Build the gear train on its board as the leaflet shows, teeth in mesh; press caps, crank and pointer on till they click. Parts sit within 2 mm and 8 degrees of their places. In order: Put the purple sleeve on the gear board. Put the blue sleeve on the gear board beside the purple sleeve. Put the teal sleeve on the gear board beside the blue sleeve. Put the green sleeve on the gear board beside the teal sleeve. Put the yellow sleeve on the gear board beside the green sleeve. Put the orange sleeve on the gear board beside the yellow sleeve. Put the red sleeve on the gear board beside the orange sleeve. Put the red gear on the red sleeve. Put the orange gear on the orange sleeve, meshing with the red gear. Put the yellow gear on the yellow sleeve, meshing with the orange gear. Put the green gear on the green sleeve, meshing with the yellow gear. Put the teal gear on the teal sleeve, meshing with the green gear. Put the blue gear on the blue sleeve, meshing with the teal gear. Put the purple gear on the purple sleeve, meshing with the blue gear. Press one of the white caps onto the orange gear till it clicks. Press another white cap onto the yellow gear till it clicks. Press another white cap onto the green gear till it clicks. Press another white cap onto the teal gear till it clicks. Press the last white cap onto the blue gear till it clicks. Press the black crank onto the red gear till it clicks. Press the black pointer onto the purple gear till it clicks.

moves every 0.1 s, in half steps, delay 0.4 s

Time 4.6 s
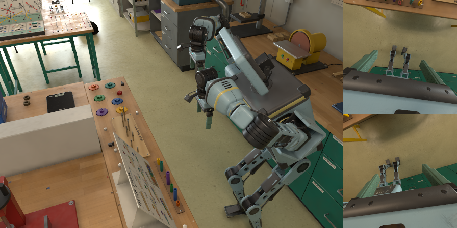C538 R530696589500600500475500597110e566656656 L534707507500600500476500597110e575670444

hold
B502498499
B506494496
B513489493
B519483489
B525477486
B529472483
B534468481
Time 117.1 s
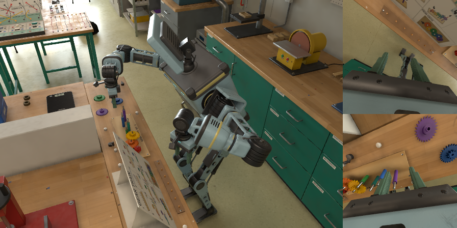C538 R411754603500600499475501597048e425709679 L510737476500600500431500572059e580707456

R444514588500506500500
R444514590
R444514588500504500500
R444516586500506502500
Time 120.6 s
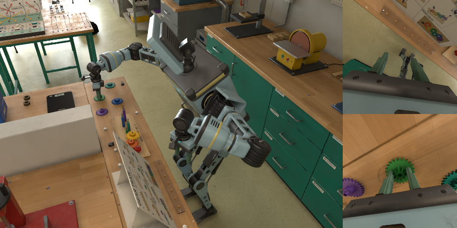C538 R377779660500600500486500599033e440717704 L510737476500600500431500572059e580708456

R552456416500494498500e480482474
R552466412500494498500e478484470
R554474408500494500500e474486462
R554478408500492500500e472486456
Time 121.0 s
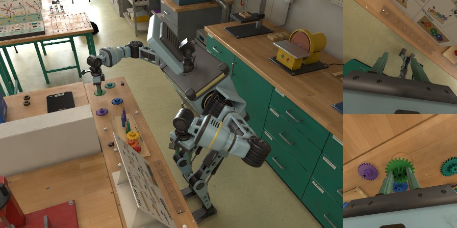C538 R383763648499600500483500598033e438714702 L510737476500600500431500572059e580708456

R556480406500492498500
R554482408500494498500
R554480406498494500500
R554480408498492500500
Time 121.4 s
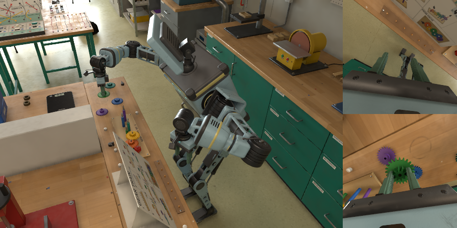C538 R394756629500600500478500598033e433710694 L510737476500600500431500572059e580707456

R554482408500492500500e474480430
R554480408500494500500
R554480406500494500500
R554482408500494498500
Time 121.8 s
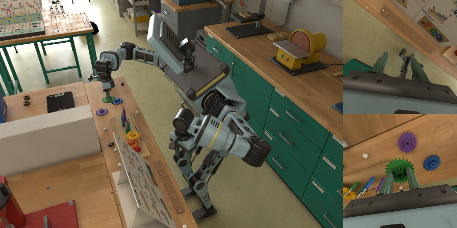C538 R406752609500600500473500596033e426709681 L510737476500600500431500572059e580707456

R554486408498492498500
R554490406498492500500
R554502406500494500500e498490408
R552516410500494500500e504492410
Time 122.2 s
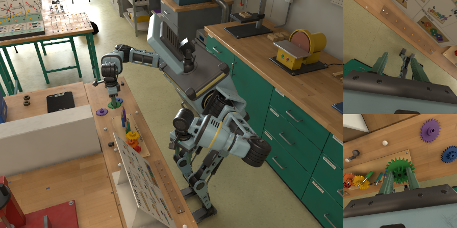C538 R418748589500600500469500595033e422704663 L510737476500600500431500572059e580707456

R542536428
R528548450498496500500
R514552474
R504536490
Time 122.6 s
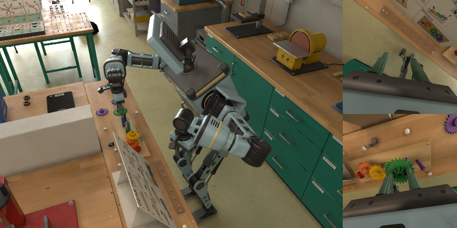C538 R430747569501600500464500593033e421703642 L510737476500600500431500572059e580708456

R502518498
hold
R500500500
hold
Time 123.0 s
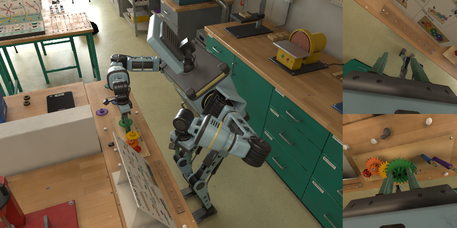C538 R435756559501600500461501592033e422707636 L510737476500600500431500572059e580707456

hold
R500502502
R500504502
R500506500
R500510500
R500512500
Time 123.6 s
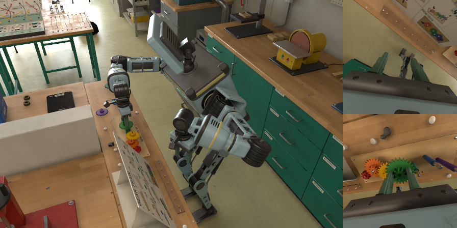C538 R435758559501600499461501592033e422707636 L510737476500600500431500572059e580707456

R500512500
R500510500
R500510500
R500510500
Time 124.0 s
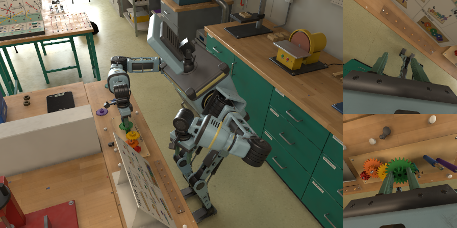C538 R435760559501600499461501592033e421709636 L510737476500600500431500572059e580707456

R500512500
R500512500
R500512500
R500512500
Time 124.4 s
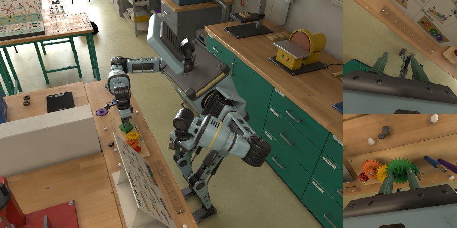C538 R435762559501600499461501592033e421710636 L510737476500600500431500572059e580707456

R500512500
R500510500
R500510500
hold
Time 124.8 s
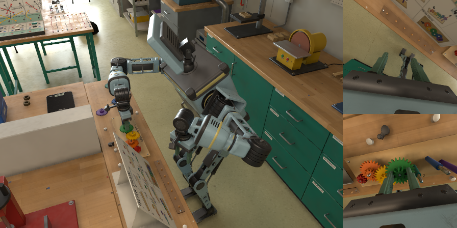C538 R435765559501600499461501592033e421711636 L510737476500600500431500572059e580707456

hold
R500502500500500500515
hold
hold
